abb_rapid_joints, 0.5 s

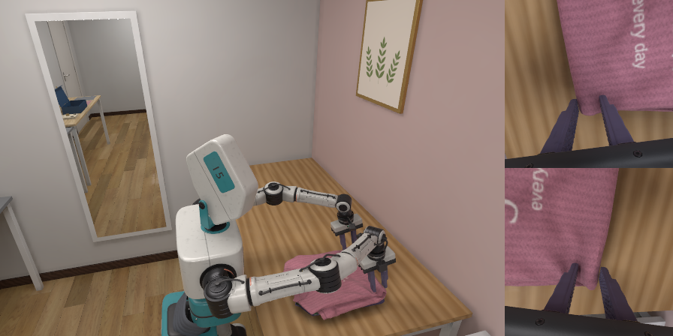R joints 100 11 -108 47 101 -75 -54, 672 -138 79, 22 -1 -98, 98 -2 22, 36. L joints 97 4 -103 38 97 -77 -57, 676 96 77, 21 0 -98, -98 2 -21, 36. Torso joints 282. Base. Camera -7 -938 1050, 20 88 -43, 97 -24 -3
T_ROB_R: MoveAbsJ [99.8,11.4,-108.3,47.0,100.5,-74.6,-54.1], vmax, fine, tool0;
T_ROB_R: g_MoveTo 36.4;
T_ROB_L: MoveAbsJ [96.7,4.1,-103.1,38.2,97.3,-77.3,-57.3], vmax, fine, tool0;
T_ROB_L: g_MoveTo 36.4;
Set_torso [282.0];
Set_base [0.0,0.0,0.0];

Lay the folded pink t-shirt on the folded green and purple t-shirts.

T_ROB_R: MoveAbsJ [100.3,11.3,-107.8,46.4,100.4,-74.9,-54.5], vmax, fine, tool0;
T_ROB_R: g_MoveTo 39.4;
T_ROB_L: MoveAbsJ [97.3,3.9,-102.6,37.6,97.1,-77.5,-57.8], vmax, fine, tool0;
T_ROB_L: g_MoveTo 39.4;
Set_base [-0.2,0.0,0.0];
